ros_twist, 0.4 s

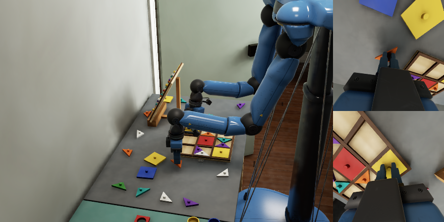R 465 -63 834, 13 15 -98, 75 -67 -1, 18. L 524 236 846, 0 0 -100, 3 -100 0, 10. Base. Camera 408 1610 1858, 10 -87 -48, -100 -9 -4

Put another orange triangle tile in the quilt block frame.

right_twist: {linear: {x: -0.004, y: -0.028, z: 0.052}, angular: {x: -0.02, y: 0.00, z: 0.03}}
right_gripper: {position: 0.025}
left_twist: {linear: {x: -0.066, y: -0.066, z: 0.035}, angular: {x: 0.01, y: -0.02, z: -0.31}}
left_gripper: {position: 0.000}
cmd_vel: {linear: {x: 0.000, y: 0.000}, angular: {z: 0.000}}
